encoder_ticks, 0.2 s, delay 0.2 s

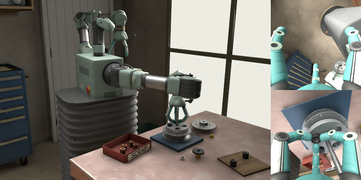R joints 90 69 -97 136 -131 116 -26, 316 -335 87, -9 -13 -99, -57 -80 16, 21, tips 0 -18 131, 16 10 130, -16 10 130. L joints -8 136 45 120 -71 107 -72, 291 248 398, 0 0 -100, 0 -100 0, 142, tips 0 82 147, 71 -41 147, -71 -41 147. Torso joints 315. Base. Camera -577 -1395 636, 50 83 -26, 86 -51 0
3073,2833,950,3592,555,3366,1750,21,0,-18,131,16,10,130,-16,10,130,1952,3591,2555,3417,1244,3267,1227,142,0,82,147,71,-41,147,-71,-41,147,315,0,0,2048

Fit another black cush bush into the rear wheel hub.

3125,2836,969,3594,587,3418,1718,33,0,-25,131,21,13,131,-22,13,131,1953,3590,2556,3419,1244,3267,1227,142,0,82,147,71,-41,147,-71,-41,147,315,0,0,2048
